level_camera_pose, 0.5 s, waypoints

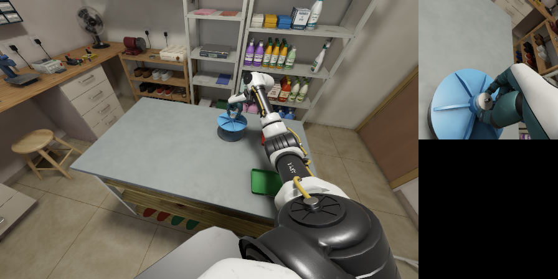R 136 491 648, 1 100 0, -87 1 49, 14, tips 14 26 125, 15 67 127, 6 44 74, -10 40 66, -22 39 59. Base. Head -33 45. Camera 1460, 1 73 69, 100 -1 0
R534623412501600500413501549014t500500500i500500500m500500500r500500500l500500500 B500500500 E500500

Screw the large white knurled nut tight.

R534623412500600500485500599000t503518494i503480493m500500495r500500495l501501497
